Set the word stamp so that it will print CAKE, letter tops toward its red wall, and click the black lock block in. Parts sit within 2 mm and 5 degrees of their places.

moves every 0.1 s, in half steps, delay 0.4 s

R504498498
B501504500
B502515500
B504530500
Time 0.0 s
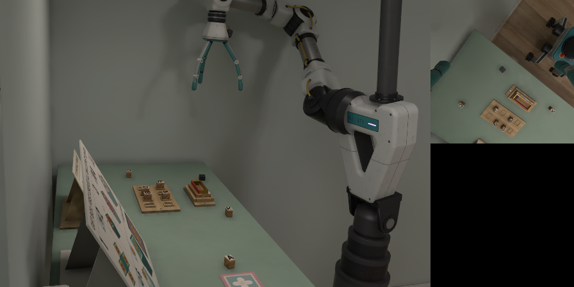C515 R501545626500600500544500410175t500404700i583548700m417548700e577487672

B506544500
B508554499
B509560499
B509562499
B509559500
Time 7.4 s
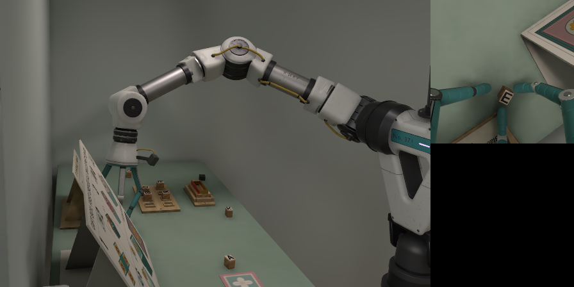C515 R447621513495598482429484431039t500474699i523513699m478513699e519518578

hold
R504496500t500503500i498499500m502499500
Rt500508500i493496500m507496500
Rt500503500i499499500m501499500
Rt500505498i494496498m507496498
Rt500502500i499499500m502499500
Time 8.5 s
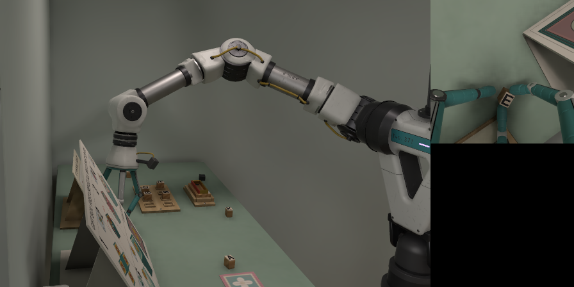C515 R447623513495598482429484431025t500482699i517510699m484509699e519518577

R552426560502468496500t500501501i500500501m501500501
R568434581503458494500t500497502i503502502m497502502
R581448597503450492500t500502500i498498500m502499500
R586460603503444490500t500499500i500500501m499500500e545506595
R590470608501440490500m498501501e546518597
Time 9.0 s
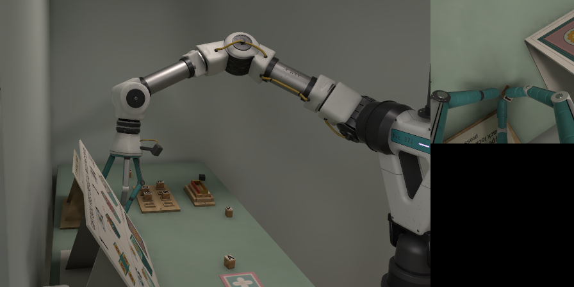C515 R450613517497598482434484426007t500489697i509505697m492504697e521514580

R592476608499438490500e547528595
R591482610499438490500e549534591
R591486610497438488500
R590492608495442487500
R588498603495446489500
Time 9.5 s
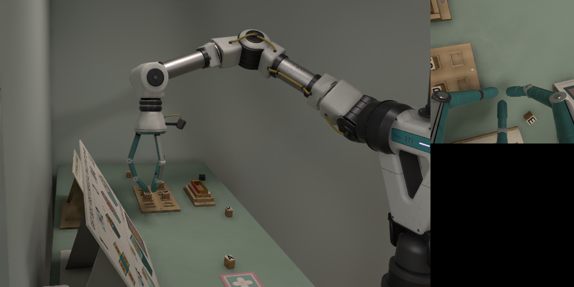C515 R468604538508598484467487407015t500486699i512507700m488507699e532511600

R579504594495454491500
R572508586497462492500
R561512571497470492500e541568552
R550516557499478494500e532570541
R534522538498484496500
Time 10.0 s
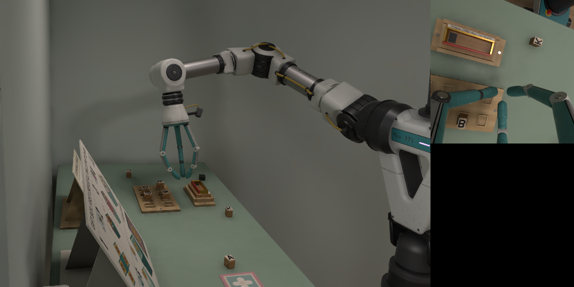C515 R487602561521597486508484402016t500485699i513507700m488507700e544520621

R522524522
R511518509
hold
hold
R504498498
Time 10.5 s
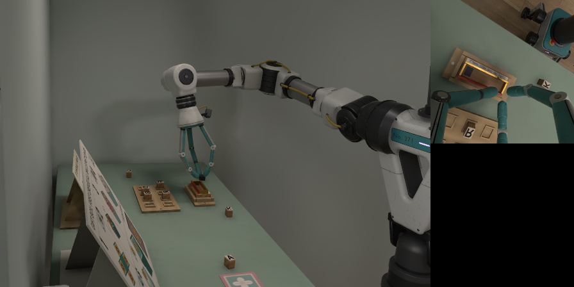C515 R498606575527596488526481405016t500485699i513507700m488507700e553535633

hold
R502496496t500497500i502501500m498501500
R491496485500504500500t500492500i507504500m493504500
R477496468502508502500t500489500i510505500m490506500
R458496443504518504500
R442494422506528505500
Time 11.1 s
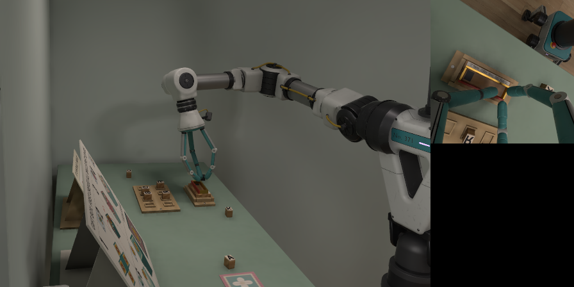C515 R499608576528595489526481405016t500485699i513507700m488507700e554537634

R425494404507540507500
R416494393507550509500e431440411
R411494384507560513500e435452409
R411494382507564513500e439466409
R411494382505568515500e443468406
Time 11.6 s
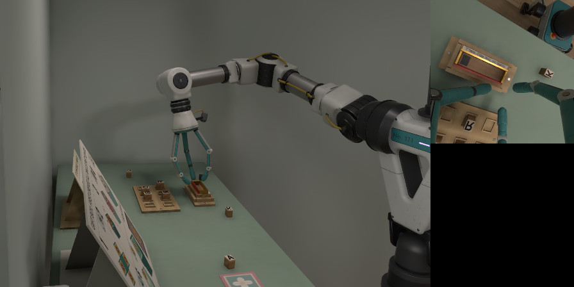C515 R492608568525596488518483403039t500474699i523513700m477513700e548526627

R411496384503568512500e445478404
R413500387499568512500
R415504391497564512500
R422512400497556510500
R431520411497546510500
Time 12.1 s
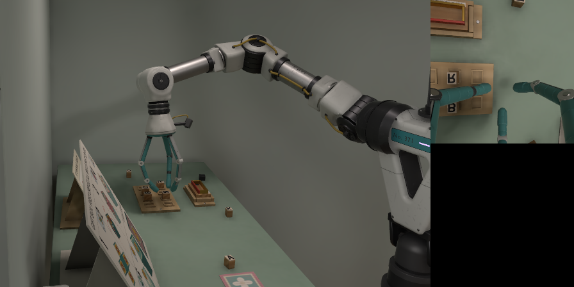C515 R473607544513598486478489403040t500474699i523513700m477513700e534514605

R445530428497536508500
R459536448497526506500
R477538470498518504500
R489536485498510504500
R498524496
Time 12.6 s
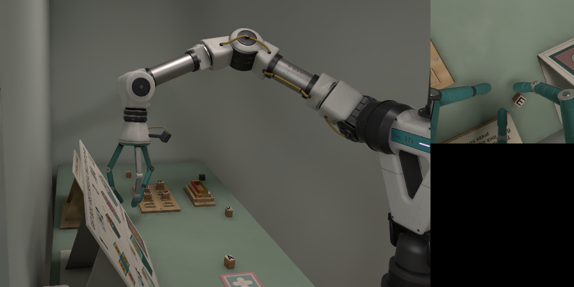C515 R454610520500599483439487422040t500474699i523513700m477513700e524511584

R502510498
hold
hold
hold
R502506498
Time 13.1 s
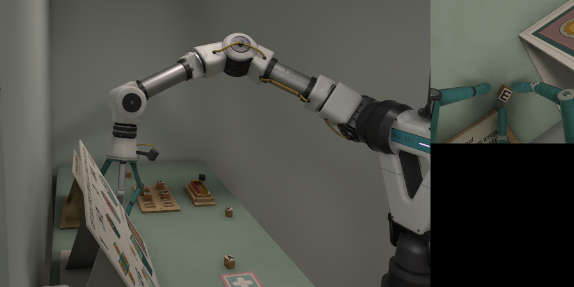C515 R447618513495598482430484431040t500474699i523513700m477513700e520515577

R502516498
R502524498e490528501
R502522498500502500500
R502512500
hold
hold
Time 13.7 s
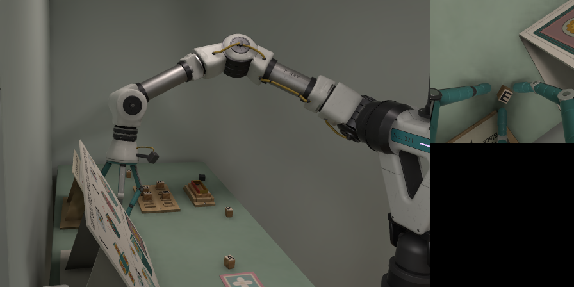C515 R447620513495598482430484431040t500474699i523513700m477513700e519516576

hold
Rt500505500i494497500m505497500
R502498498t500511500i490494500m510494500
Rt500503500i495498499m504497499
Rt500507498i490495497m510494497
Rt500507498i489494496m511494496
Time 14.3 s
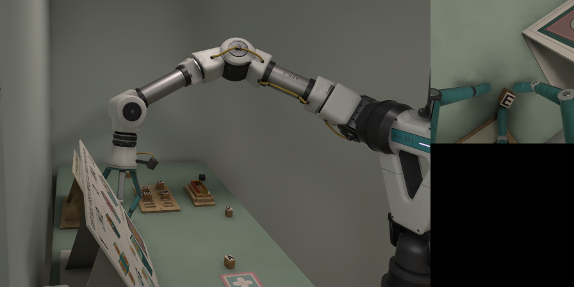C515 R447623513495598482429484432040t500474699i523513700m477513700e519518577

hold
Rt500503499i490497497
hold
hold
hold
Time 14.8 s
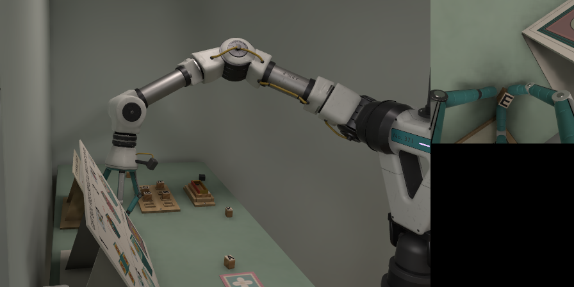C515 R447623513495598482429484431019t500486698i515506699m484506699e519518577

hold
hold
hold
hold
hold
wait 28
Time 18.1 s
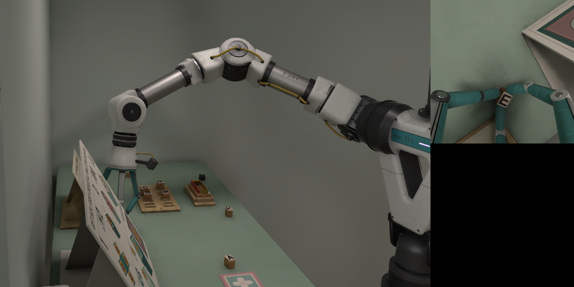C515 R447623513495598482429484431016t500489697i515505699m484505699e519518577

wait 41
R504480500500498500500
R506462503500496500500
R516440516500490500500
R533428533502480498500
R554428560502468496500
R570434582503458494500
R582450599503450492500e543496595
R588460607503444492500
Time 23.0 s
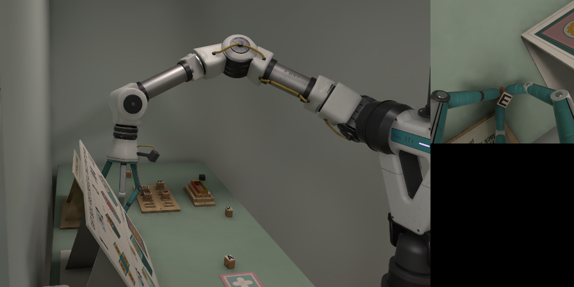C515 R448617514496598482431484429016t500489697i515505699m484505699e520516578

R591472610501440490500
R591478610501438490500
R593486610499436488500
R591492610497438488500e549548589
R592498608495440487500e549560587
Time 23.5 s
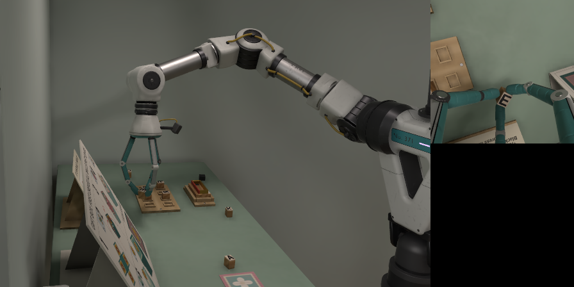C515 R464605533505598483458487410016t500489697i515505699m484505699e529511596

R588504605495446489500e554564584
R581508597495454491500e553564574
R574514584495462491500e548568563
R561518571497470492500e541570552
R551524555499476494500
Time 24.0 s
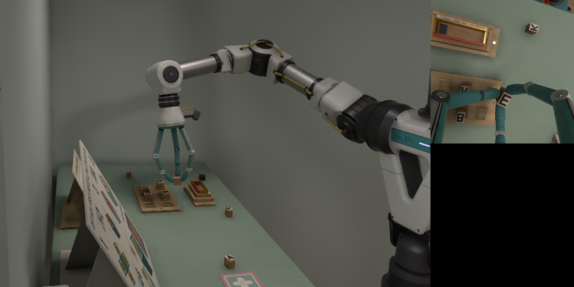C515 R484603557519597486501486401016t500489697i515505699m484505699e542518617

R534528538498484496500
R520530520
R509520507500496498500
hold
hold
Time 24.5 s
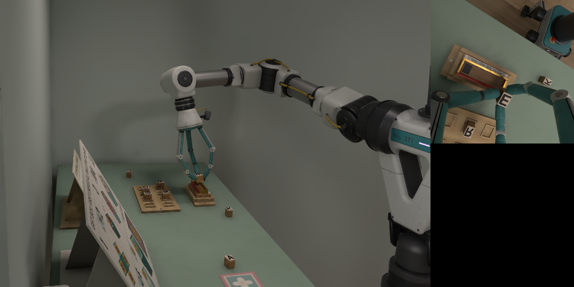C515 R498607574526596488525481405016t500489697i515505699m484505699e552533632

hold
R502498500
hold
hold
hold
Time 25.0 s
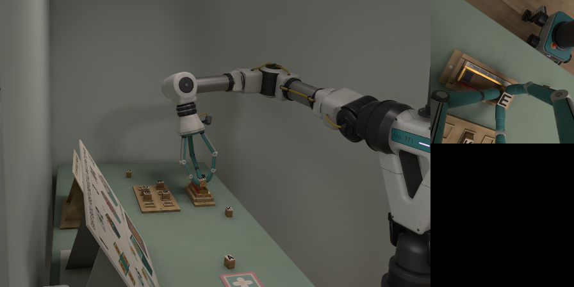C515 R499611576528595488527481406016t500489697i515505699m484505699e554537634

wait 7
R506500499
R506504499
R506506497
R502506496
R502504496500500502500
R502504498500500504500
R508502501497500510500
R510502501496500516500
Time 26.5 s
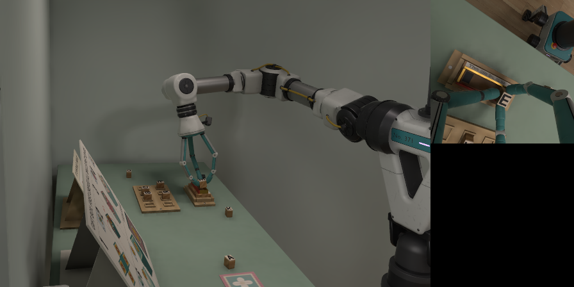C515 R499612576528595488527481406016t500489697i515505699m484505699e554538634

R514502497494500519500
R512504497494500519500
R508504497
R506502499499500506500
hold
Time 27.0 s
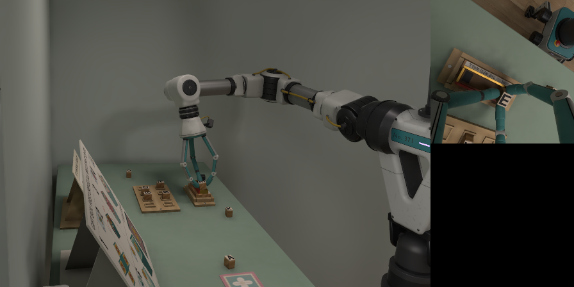C515 R500613575524596487528481406016t500489697i515505699m484505699e556544636

R504498498
hold
hold
hold
hold
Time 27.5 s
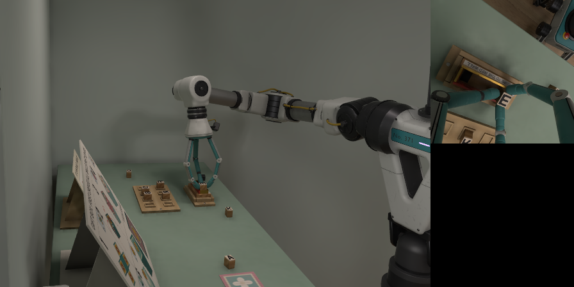C515 R500614575515598484530481406016t500489697i515505699m484505699e560561638

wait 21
R502498500
R502500500t500497501i494500498m507500498
Rt500489502i503505500m499505500
R502498498t500482503i510510501m491509501
R504496498t500484502i512510501m489510501
R502490498m490507501
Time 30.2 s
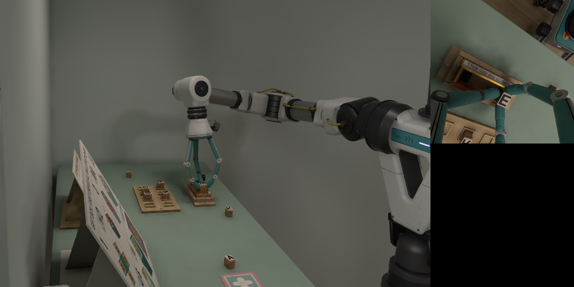C515 R500614575515598485530481406016t500489697i515505699m484505699e560560638

R502476498m496503500
R502458498m499500500
R504440498
R504434498
R502452500
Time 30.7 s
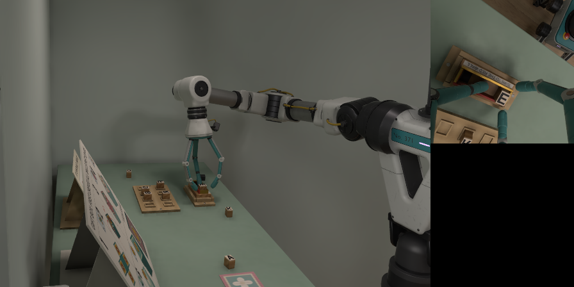C515 R500614575515598485530481406050t500469700i527515699m473516700e560560638

R502472498
hold
hold
hold
hold
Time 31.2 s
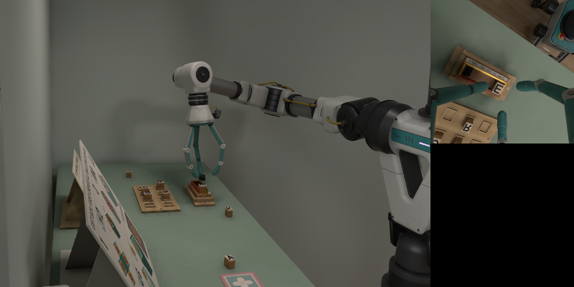C515 R500604575515598485530481406050t500468700i527516699m472516700e559555638

R502500500
hold
Re504496500
Re504486502
Re506476503
Re506472503
R502500498e508466503
Re508458505
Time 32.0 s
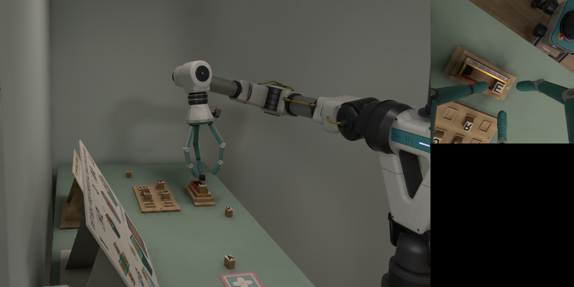C515 R500604575515598485530481406050t500468700i527516699m472516700e559554638

R504498498e508450505
Re508444503
Re508436503
Re506426501
Re504418500
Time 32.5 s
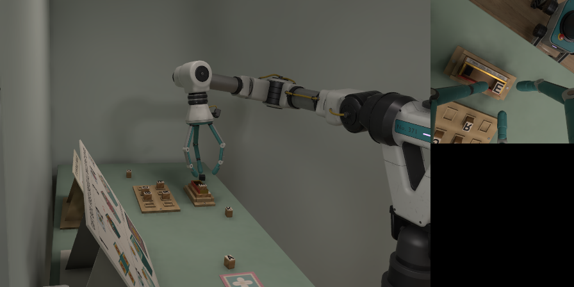C515 R500604575515598485530481406050t500468700i527516699m473516700e560547638

Re502414498
Re498416496
Re495414491
Re493420491
Re491422489
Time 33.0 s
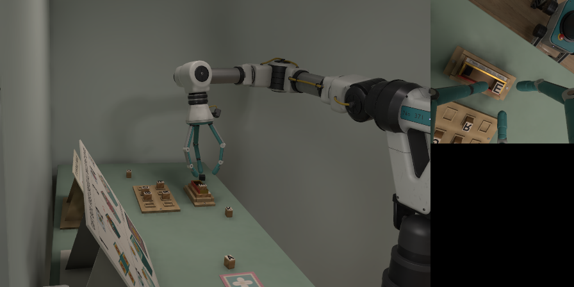C515 R500604575515598485530481406050t500468700i527516699m473516700e561532639

Re489428489
Re487430487
Re487436487
Re487444487
Re487456489
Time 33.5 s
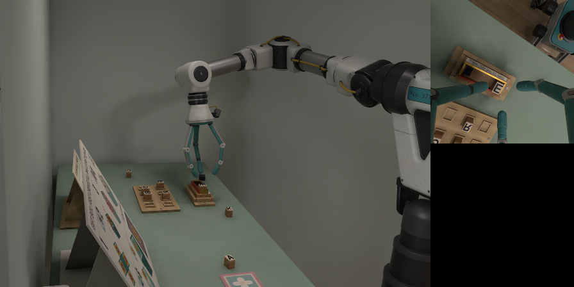C515 R500604575516598485530481406050t500468700i527516699m473516700e560512637

R504496500e487458489
Re487458489
Re487460489
Re485462488
Re483460486
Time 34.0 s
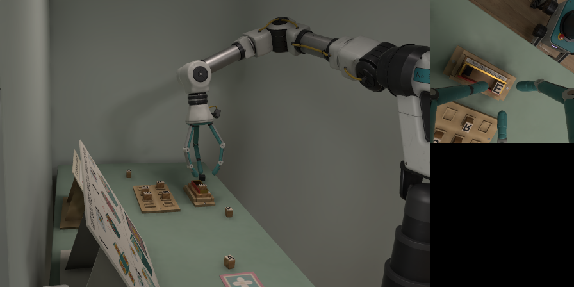C515 R500604575515598485530481406050t500468700i527516699m473516700e557498633

Re482458484
Re482460484
Re482462484
Re482464484
Re482466484
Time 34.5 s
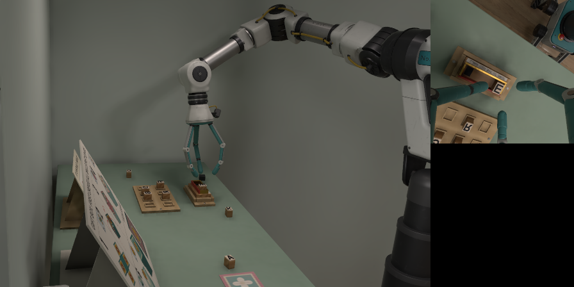C515 R500604575515598485530481406050t500468700i527516699m473516700e554489630

Re482468484
Re483472486
R504496498e487478489
Re489484491
hold
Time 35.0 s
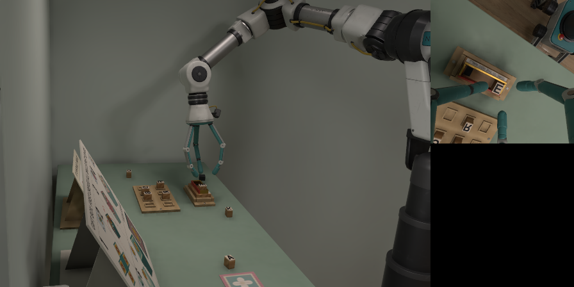C515 R500604575515598485530481407050t500468700i527516699m473516700e549479626

R504494500e493488493
Re494494495
hold
hold
hold
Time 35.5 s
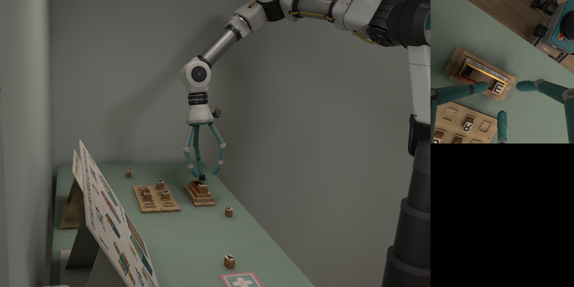C515 R500604575515598485530481407050t500468700i527516699m473516700e546474623

hold
hold
B502501500
B509509500
B519520500
R501494492 B529530499
